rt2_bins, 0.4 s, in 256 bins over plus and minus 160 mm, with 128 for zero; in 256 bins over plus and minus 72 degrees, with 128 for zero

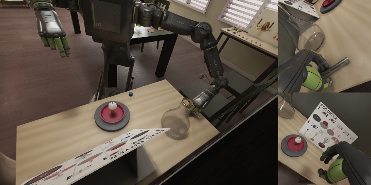R 445 -55 1088, 0 -1 -100, 74 67 -1, 19, tips 15 30 124, 24 64 125, 6 64 125, -10 40 66, -21 39 59. L 325 605 776, -1 -1 -100, -71 71 -1, 25, tips 15 -26 125, 24 -67 125, 6 -67 126, -10 -40 66, -21 -39 60. Base. Camera 869 276 1379, -70 -1 -71, -15 98 13

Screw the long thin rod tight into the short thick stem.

0 128 128 128 128 128 128 202 128 128 128 128 128 128 128 128 128 128 128 128 128 128 128 128 128 127 128 128 128 198 128 126 129 128 129 128 127 130 128 128 128 128 128 128 128 128 128 128
